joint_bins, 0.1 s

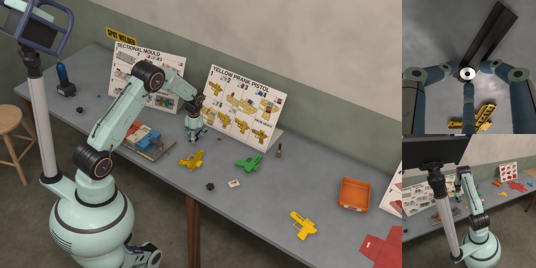R joints 6 40 92 2 39 83, 521 -62 19, 0 0 -100, -2 -100 0, 36, tips 0 -26 146, 22 13 146, -23 13 147. Torso joints 254. Base. Camera -675 -955 1444, 59 42 -68, 58 -82 0

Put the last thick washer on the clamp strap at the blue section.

128 128 128 128 128 128 50 128 130 128 126 127 128 130 127 128 128 128 128 128
